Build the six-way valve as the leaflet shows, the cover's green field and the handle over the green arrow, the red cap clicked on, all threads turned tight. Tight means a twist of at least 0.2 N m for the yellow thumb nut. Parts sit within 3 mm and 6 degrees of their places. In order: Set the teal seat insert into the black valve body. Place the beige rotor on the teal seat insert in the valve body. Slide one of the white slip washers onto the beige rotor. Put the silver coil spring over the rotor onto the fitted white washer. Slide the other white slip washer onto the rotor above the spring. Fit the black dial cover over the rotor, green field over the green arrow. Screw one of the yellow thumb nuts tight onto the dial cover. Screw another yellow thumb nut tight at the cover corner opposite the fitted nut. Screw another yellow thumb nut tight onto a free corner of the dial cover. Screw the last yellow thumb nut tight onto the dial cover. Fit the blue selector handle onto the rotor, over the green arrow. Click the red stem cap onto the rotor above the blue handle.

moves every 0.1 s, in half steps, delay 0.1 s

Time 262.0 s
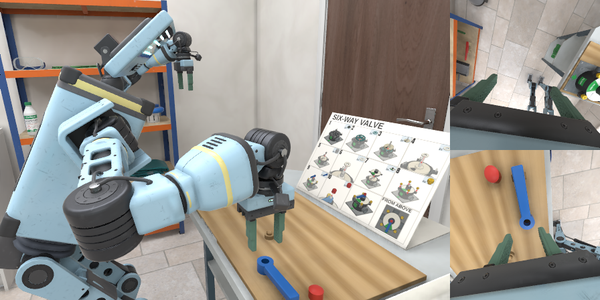C516 R518598387500600501408500461054e451554349 L454527603500600500547500412110e386508614

hold
hold
hold
R498512500
R496522500
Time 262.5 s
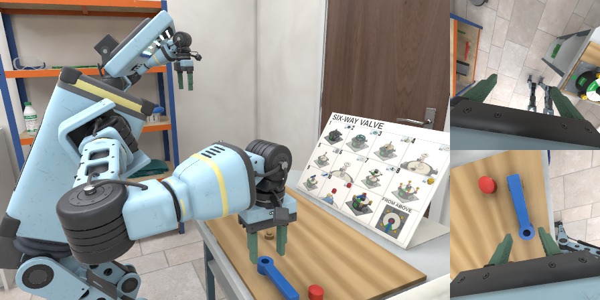C516 R518600386501600500407500463054e450554349 L454527604500600500547500412110e386508614

R494526503
R496524502e496510500
R498516500e500508502
hold
hold
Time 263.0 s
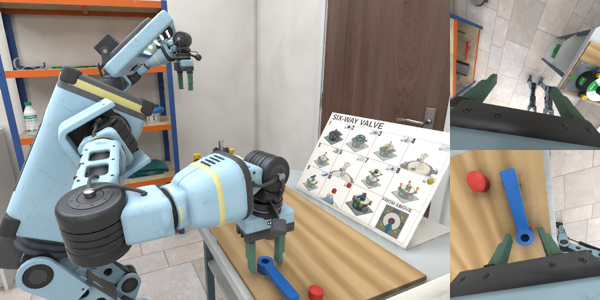C516 R517606386500600500407500463054e449555349 L454527604500600500547500412110e386508614

hold
R500500500500500500460
R500500500500500500460
R500500500500500500460
R500500500500500500460
hold
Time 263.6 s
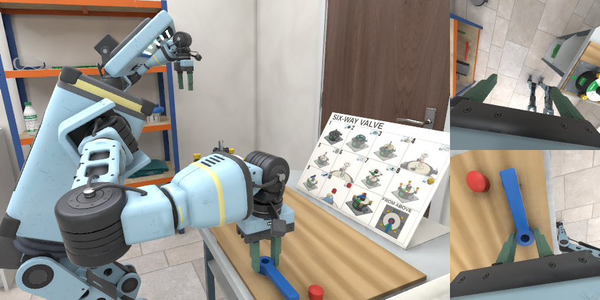C516 R517606386500600500407500463035e449555349 L454527604500600500547500412110e386508614

hold
R500486500
R500464500500498500500
R498454504500488500500
R497458512500474500500
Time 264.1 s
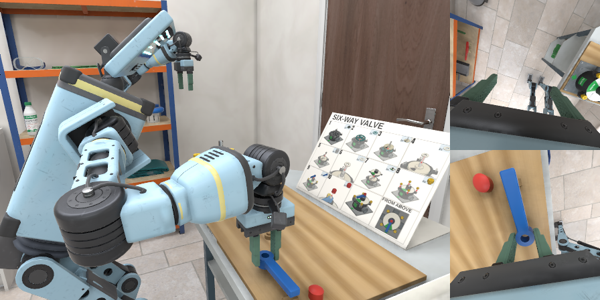C516 R517600386500600500408500460035e450554349 L454527604500600500547500412110e386508614

R495464525500466500500
R492468535500462500500
R491472543500462500500e523496507
R490476550500462500500
R490478550500464500500
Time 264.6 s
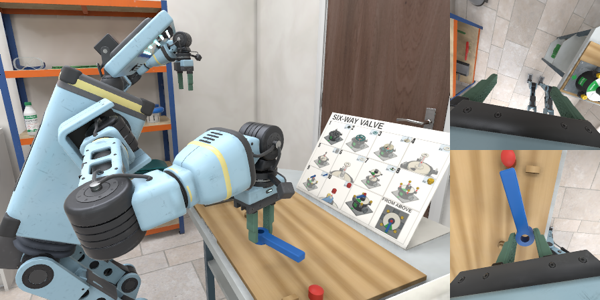C516 R515591397500600500428500431035e455552350 L454527604500600500547500412110e386508614

R490478548500464500500
R490478548500462500500
R490478548500462500500
R490478548500464500500
R491478545500464500500
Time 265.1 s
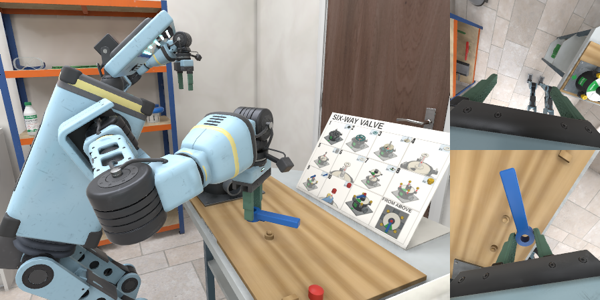C516 R513586408500600500453500412035e461549352 L454527604500600500547500412110e386508614

R491480545500464500500
R490480548500464500500
R490478548500462500500
R490478548500462500500
R490478548500464500500
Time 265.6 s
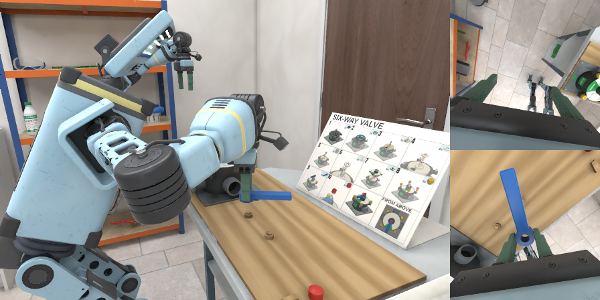C516 R510580421500600500487500401035e470543357 L454527604500600500547500412110e386508614

R490478548500464500500
R492478547502462500500
R492480547502462500500
R489480546500464500500
R489478546500464500500e530470531
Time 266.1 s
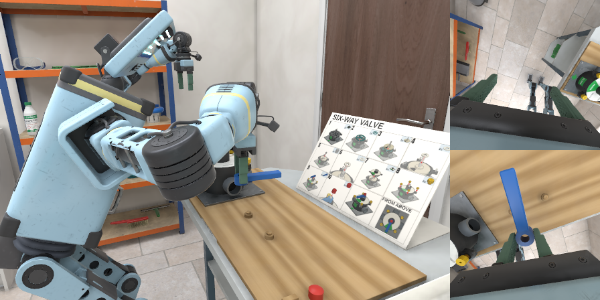C516 R507574436500600500526500404035e481536365 L454527604500600500547500412110e386508614

R490478548500464500500e530464535
R492478547500464500500
R490478548500462500500
R490478548502462500500
R492478547502464500500
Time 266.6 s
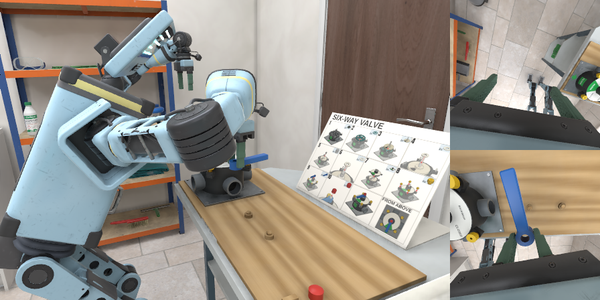C516 R505567449500600500559500419035e490528375 L454527604500600500547500412110e386508614

R492478547500464500500
R489478546500464498500
R490478548500462498500e521472542
R490480548500462500500e519472542
R490482548502464500500e517476542
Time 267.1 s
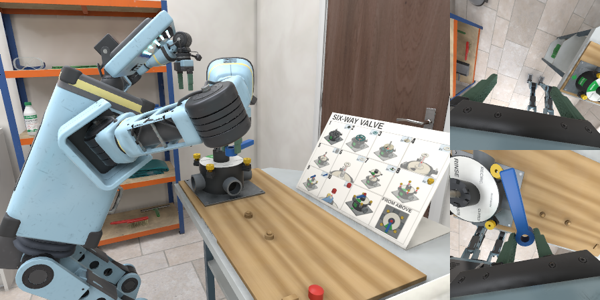C516 R502562462500600500583500445035e496520386 L454527604500600500547500412110e386508614

R490484548502464500500e517480544
R490486548500464500500e518482546
R490490550500464500500e518486548
R490494552500462500500e518490548
R490498552502462500500e514488549
